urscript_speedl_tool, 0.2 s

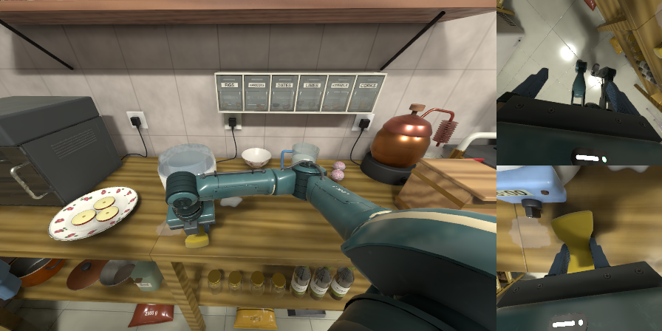R -148 429 329, -5 96 27, 98 0 19, 37. L -347 236 66, 0 100 0, 83 0 55, 110. Camera 452, 0 53 85, 100 0 0

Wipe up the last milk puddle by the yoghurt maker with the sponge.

speedl(in_tool([0.055, 0.117, 0.017, 0.15, 0.01, -0.50]), a=5) # right
rq_move(173) # right
speedl(in_tool([0.000, 0.000, 0.000, 0.00, 0.00, 0.00]), a=5) # left
rq_move(0) # left
